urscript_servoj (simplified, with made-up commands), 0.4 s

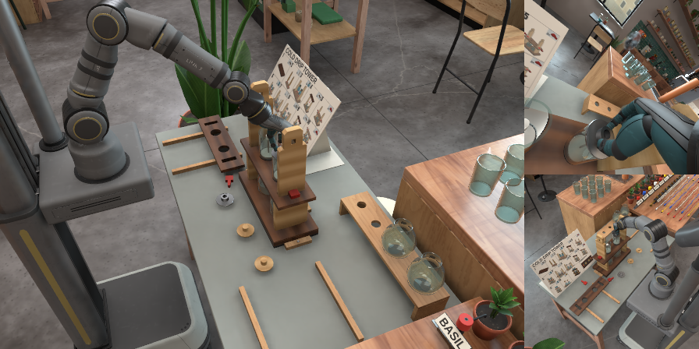R joints -2 21 -23 109 3 15 9, 525 -167 265, 2 -1 -100, 87 -49 2, 9, tips 13 24 104, 13 54 105, 6 38 53. Torso joints 577. Base. Camera 173 -1024 1011, 24 70 -67, 94 -34 -3
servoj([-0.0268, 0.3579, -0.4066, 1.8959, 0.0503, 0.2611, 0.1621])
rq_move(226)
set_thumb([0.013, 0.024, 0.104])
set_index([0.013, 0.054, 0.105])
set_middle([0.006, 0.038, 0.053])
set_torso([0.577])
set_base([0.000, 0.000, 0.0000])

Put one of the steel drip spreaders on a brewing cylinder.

rq_move(202)
set_thumb([0.012, 0.018, 0.104])
set_index([0.012, 0.059, 0.105])
set_middle([0.006, 0.037, 0.056])
set_base([0.000, 0.000, -0.0001])
